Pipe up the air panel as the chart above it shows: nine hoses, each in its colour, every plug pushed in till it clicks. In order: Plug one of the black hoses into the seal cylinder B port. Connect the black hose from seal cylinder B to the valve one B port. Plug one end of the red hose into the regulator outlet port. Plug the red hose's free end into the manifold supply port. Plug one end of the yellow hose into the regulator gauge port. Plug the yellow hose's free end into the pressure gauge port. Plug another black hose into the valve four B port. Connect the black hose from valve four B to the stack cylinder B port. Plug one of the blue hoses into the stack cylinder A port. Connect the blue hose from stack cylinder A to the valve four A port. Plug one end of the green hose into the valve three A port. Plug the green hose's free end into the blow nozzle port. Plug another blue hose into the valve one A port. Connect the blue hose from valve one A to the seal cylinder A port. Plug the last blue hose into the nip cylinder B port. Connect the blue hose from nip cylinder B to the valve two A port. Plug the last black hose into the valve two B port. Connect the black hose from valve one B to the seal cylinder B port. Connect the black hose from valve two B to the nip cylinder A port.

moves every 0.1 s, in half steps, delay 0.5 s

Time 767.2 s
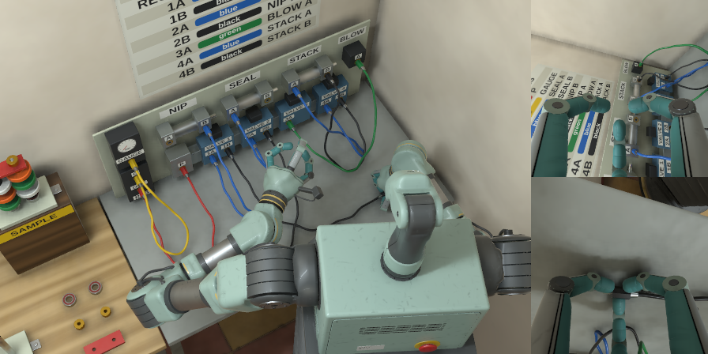C560 R580940496489599512402492481016t500484630i513506630m485507632e619887427 L519861486538499592564572474029t500522632i520489633m481489632e439871392

R498484496
R492468496500498500500m511494492
R484448493500496500500i491500496
R478426493500492500500
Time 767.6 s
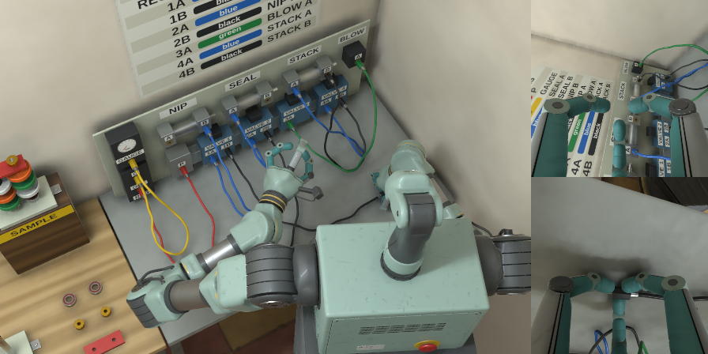C560 R580940497489599512402492481015t500484630i513505630m485507631e619887427 L519861486538499592564572474029t500522632i520489633m481489632e439871392

R470408492500488500500
R466392492500486500500m511493492e462488528
R464384494500484500500e454484534
R460380498500482500500e469472550 L506498498500500502500
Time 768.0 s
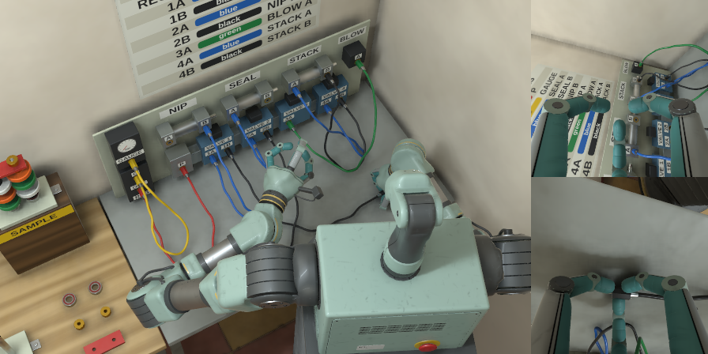C560 R580939496489599512402492481015t500484630i513505630m485507631e619887427 L519861486538499592564572474029t500522632i520489633m481489632e439871392

R458382504500480500500e504450576 L512500497502502504500
R453384516500476502500e535422604 L524502495503506510500
R449388527500472504500e544400618 L538506494507510516500
R442392541500466506500e530384620 L550508495511512521500
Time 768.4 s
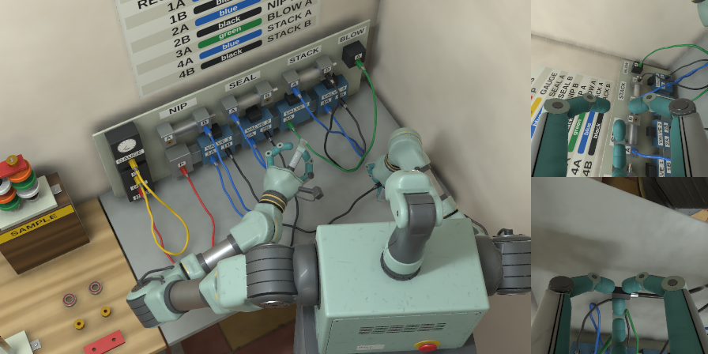C560 R574924495489599511404492474015t500484630i513505630m485507631e616886429 L519861486538499592564572474029t500522632i520489633m481489632e439871392

R433396557500462508500e496384608 L558510493513514525500
R431402562500462508500 L561512491513514525500
R433412563500464508500 L559510491511516527500
R443426551502470508500 L553510491509514522500
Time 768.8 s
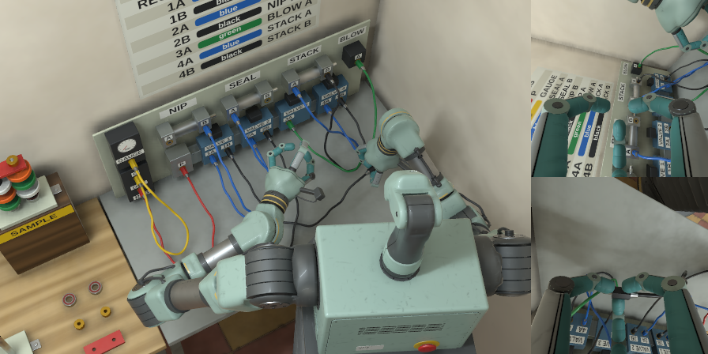C560 R568907496487599511407492465015t500484630i512505631m485507631e614880439 L520861486539499592563573474029t500522632i520489633m481489632e439871393

R458444538502476506500 L540506494507510518500
R475462523 L528504493505508512500
R489478509502492502500
R498490502 L508498496
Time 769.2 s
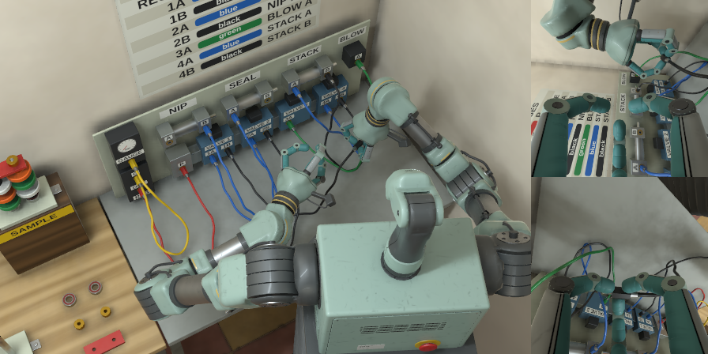C560 R556889505482598507417489446015t500484630i512505631m485507631e616862457 L530864485546499589550583475029t500522632i520489633m481489632e442872397

hold
R502496498500500502500
Rt500503499m512493491
hold
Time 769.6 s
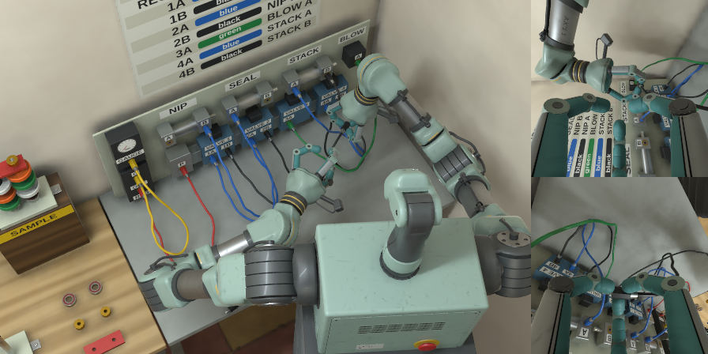C560 R549881512479598505425487436015t500484630i512505631m485507631e608853464 L535865484551500586541588476029t500522632i520489633m481489632e444873401

L504498498
L506508506498498496500
R502498496 L511518517497498490500
L516538535493498482500e542538494
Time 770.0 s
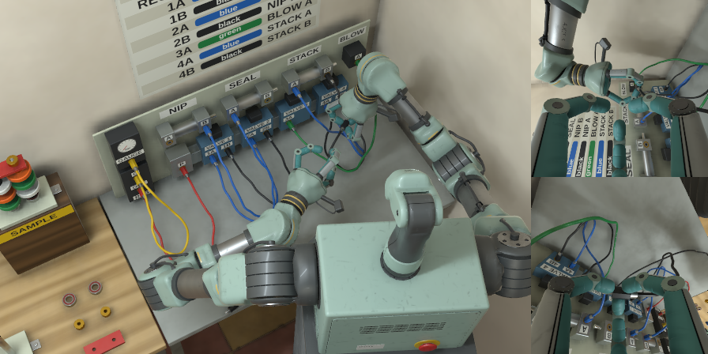C560 R549880512478597505425487435015t500484630i512505631m485507631e607852464 L536865484552500585539589476029t500522632i520489633m481489632e444872402

L521552551489496475500e558546497
L527558567487496475500e568548508
L528552576489496479500
Rm512492490 L530536578493498486500
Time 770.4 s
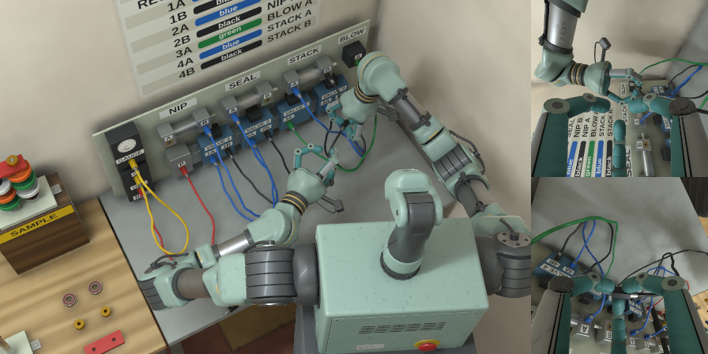C560 R549880512478597505425486435015t500484630i512505631m485507631e607852464 L536866485552500586540588476029t500522632i520489633m481489632e444873402

L532520574
L531506564
L527500549
L520498533
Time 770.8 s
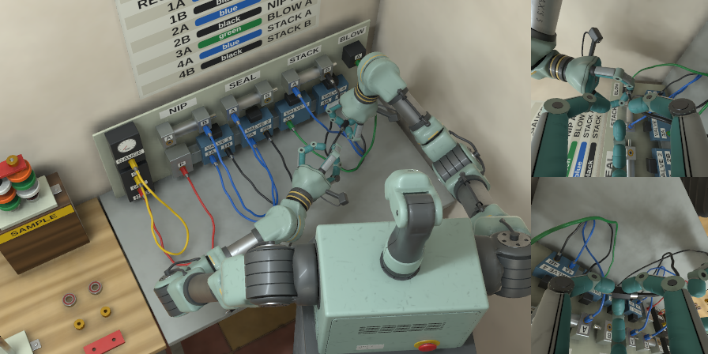C560 R549880512478597505425486435015t500484630i512505631m485507631e607852464 L539874493550498587551581472029t500522632i520489633m481489632e452879401

L513496519
L508498508
hold
hold
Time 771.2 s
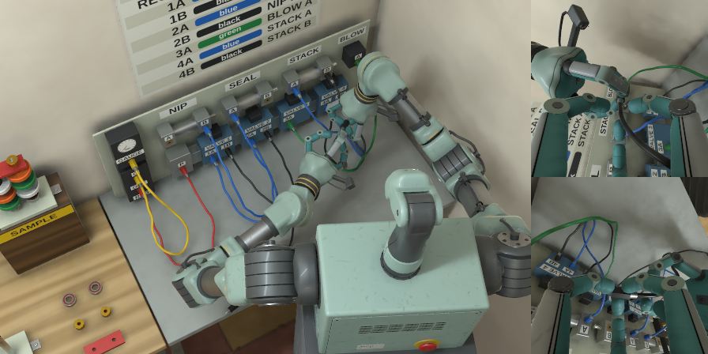C560 R549880512478597505425486435015t500484630i512505631m485506631e607852464 L544878504549498587555578471029t500522632i520489633m481489632e461883408

Lt500495500i496502500m503502500
Lm504502500
Lt500495500i495502500m504502500
Lt500496500i495502500m504502500
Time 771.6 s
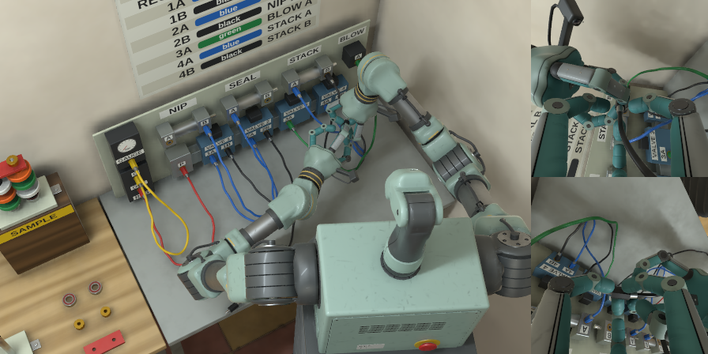C560 R549880512478597505425486435015t500484630i512505631m485506631e607852464 L546878509549498587555578470029t500522632i520489633m481489632e463882412

Li496503500m504502500
Lt500497500i496503500m504502500
Lt500496500i496503500m504503500
Lt500496500i495503500m504503500
Ri492501496m513492489 Lt500496500i495503500m504503500
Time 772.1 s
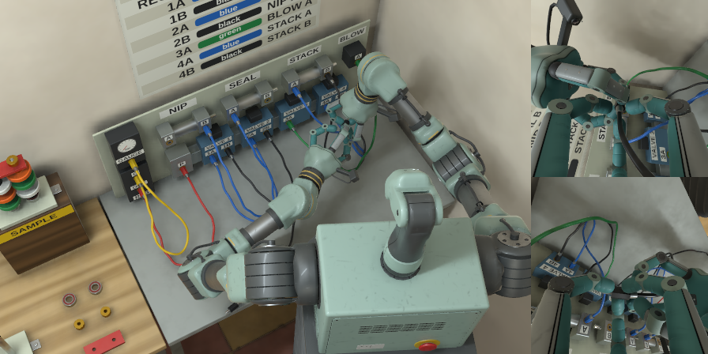C560 R549880512478597505425486435015t500484630i512505631m485506631e607852464 L546878509550498587555578470021t500518632i516491633m484491632e464882412

Lt500496500i498501500m504502500
Lt500498499i496502497m504502498
Lt500491494i487507489m512507490
L502496498t500488491i482510485m516509486
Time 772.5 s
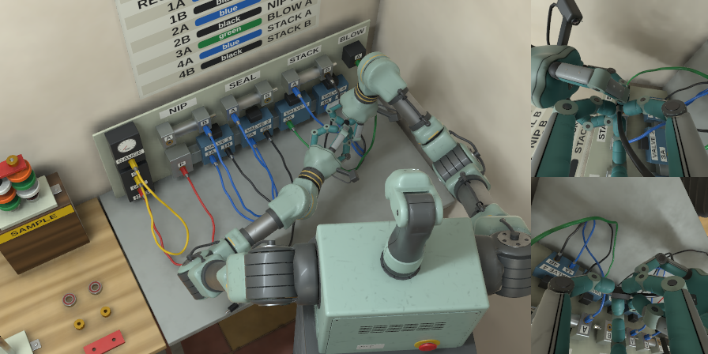C560 R549880512478597505425486435015t500484630i512505631m485506631e607852464 L546878509549498587555578470011t500514632i511494633m488493633e464882412

hold
Li483510486
hold
hold
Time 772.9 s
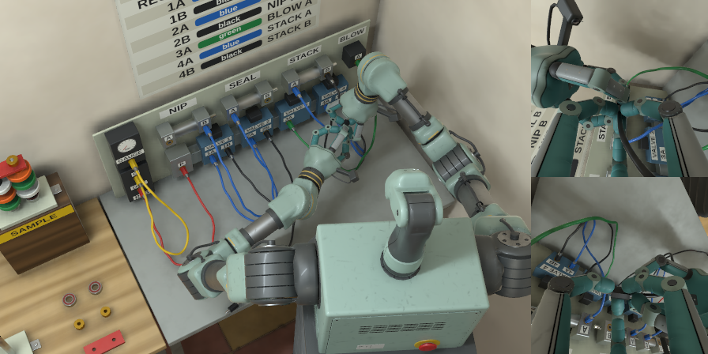C560 R549880512478597505425486435015t500484630i512505631m485506631e607852464 L546878509549498587555578470006t500511633i509495634m491495633e463882412

hold
hold
L502496498
hold
Ri493500496m513493490
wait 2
Rt500502499i496500498m507496495
Rt500499500i499500500m500499500
Rt500498500i501501500m499500500
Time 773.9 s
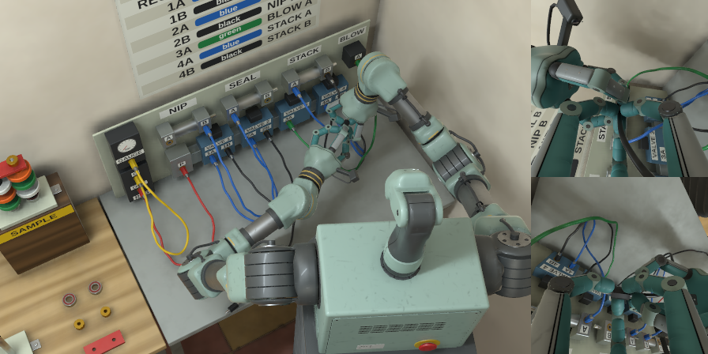C560 R549880512478597505425486435015t500484630i512505631m485506631e607852464 L546878509549498587555578470005t500510633i509495633m491495633e463882412

R502496498t500497500i502502500m498501500
Rt500496500i504503500m498502499
Rt500491502i510507501m494505500
Rt500490502i512508501m491507501
Rt500493501i508506501m494506501
Ri504504501
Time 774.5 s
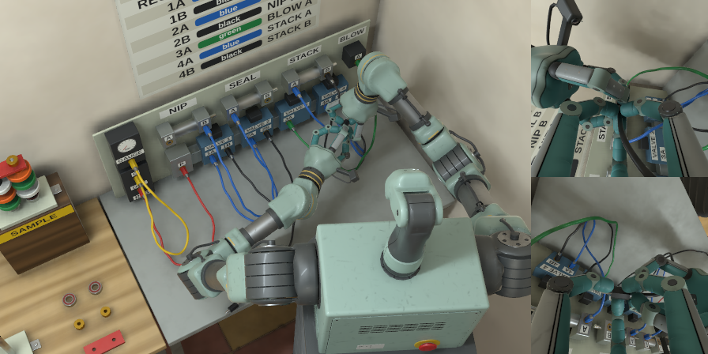C560 R549880512478597505425486435017t500482631i513505631m483506631e607852464 L546878509549498587555578470005t500510633i509495633m491495633e463882412

hold
Rt500500501m500500501
Ri501502502m500500501
Ri501503501
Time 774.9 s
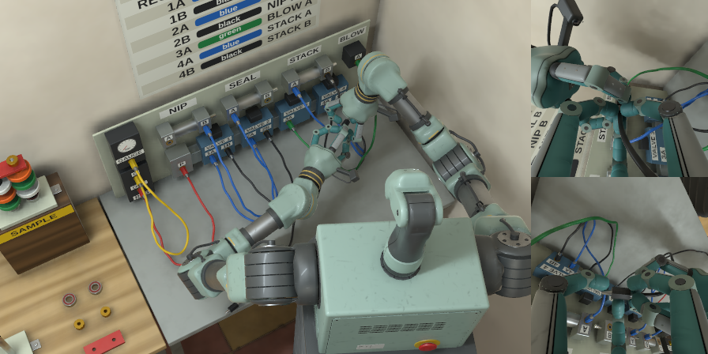C560 R549880512478597505425486435029t500476631i519509631m480509631e607852464 L546878509549498587555578470005t500511633i509495633m491495633e463882412

Ri501503501
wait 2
R500496496
Ri500503501
hold
Lt500487490i482510484m517510485
R502494496500502502500 Lt500486489i480511482m519511483
R504490496502504504500 Lt500484488i479512480m521512481
R506484494501510510500 Lt500484487i478513478m522512479
R508478494503516518500 Lt500485488i479512480m520511481
R510472495505524524500e523528483 Lt500488491i483510485m517509486
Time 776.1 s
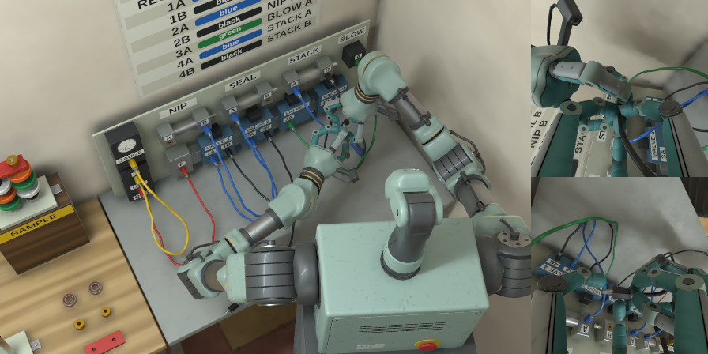C560 R549880512478597505426486435042t500471633i525514633m475514633e607852464 L546878509550498587555578470005t500510633i509495633m491495633e463882412

R512468495506530530500i500499500
R514468495506534534500 L498498498500498502500
R514472495506536538500 L492498498500494502500
R514478497506536538500i500499499 L480500497500486502500
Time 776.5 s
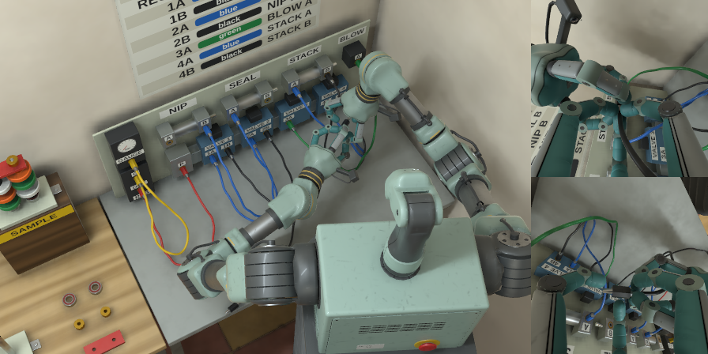C560 R549879512476597506425485436042t500471633i525515633m475514633e608852464 L546878509550498587555578470005t500510633i509495633m491495633e463882412

R512482497508534538500 L466500496500476504500e517518475
R514486499508534538500 L452502496500466506500e524526465
R514488499508536538500 L440502497500456506500e534530462
R512490497506536538500e491562439 L434504499500450508500e544532462
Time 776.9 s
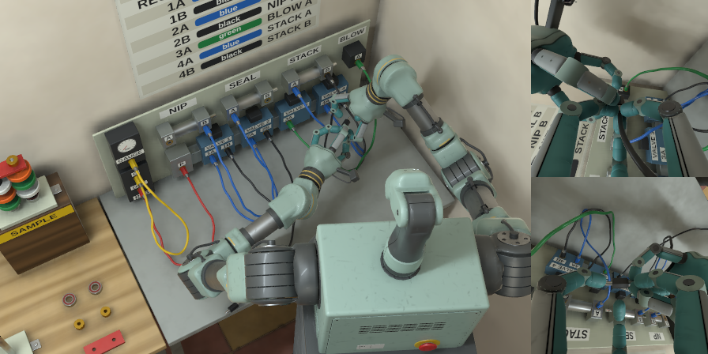C560 R550875512463592513419475447042t500471633i525516633m475514633e613857461 L546878509549498587555578470005t500510633i509495633m491495633e463882412

R512490497506536538500e483562437 L434506503500448508500
R510490499508536538500 L438508507500448508500
R510490499508536538500 L441510513500448508500
R512492497508536536500 L445512517500446508500t500487490i482511484m517510485
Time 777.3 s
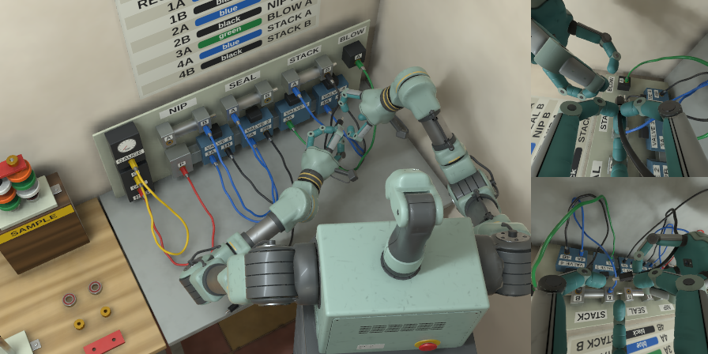C560 R551872512448582525417459462042t500471633i525515633m475514633e617866454 L541878509540499592556579476005t500510633i509495633m491495633e465884409

R514492495506536536500 L447510519500446508500t500488491i483510485m517509486
R521496489502536530500 L449514523500446508500t500487490i482511484m517510485
R529500481499538526500e471538432 L446514529500448508500t500488491i483510485m517509486
R542506470493538518500e475534437 L446516537500450508500t500487490i482511484m517510485
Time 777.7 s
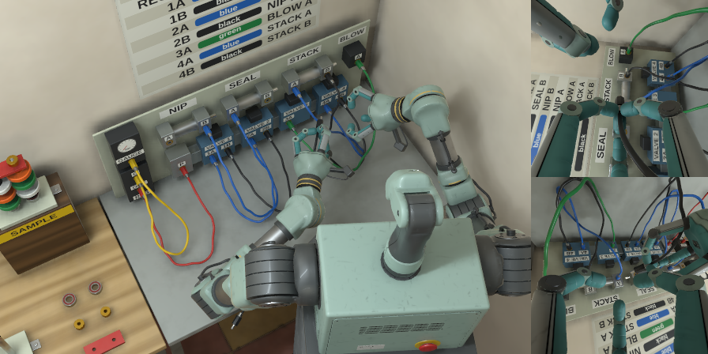C560 R553870513438568539422443476042t500471633i525515632m475514633e616876444 L530879510514501599557582491005t500510633i509495633m491495633e472889403

R552514461487540509500 L443516547500456506500t500488491i483510485m517509486
R556518457486538503500 L447514551500464506500
R556520457484536499500 L453510552500472504500
R548516462486530499500 L464506544500482502500
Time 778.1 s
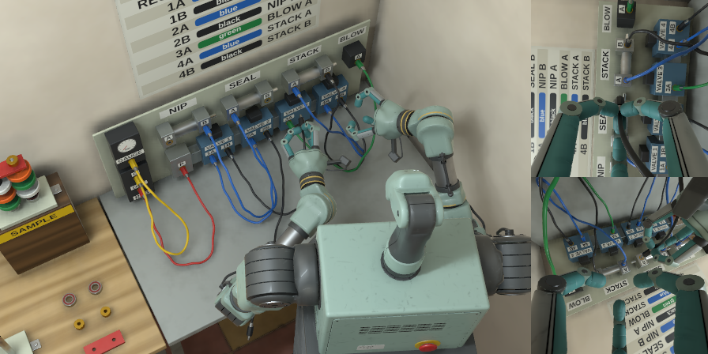C560 R555869513435554554431428489042t500471633i525515632m475514633e612884433 L520882513485501599554584508005t500510633i509495633m491495633e486894401

R538512470488522499500 L476502535
R523506479492514500500 L485498521
hold
hold
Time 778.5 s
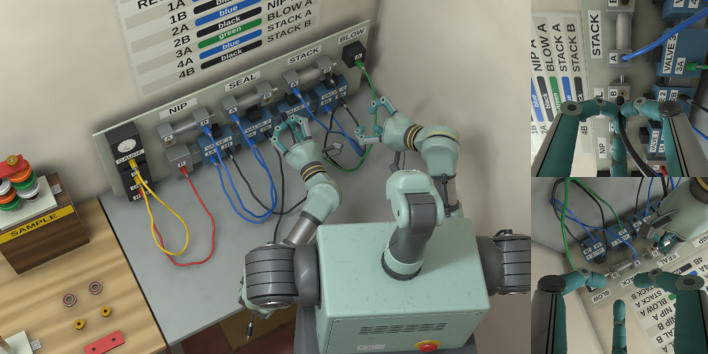C560 R562870509442552563436423505042t500471633i525515632m475514633e609890423 L512884519462500593548586519005t500510633i509495633m491495633e497894407

hold
L500498498
hold
hold
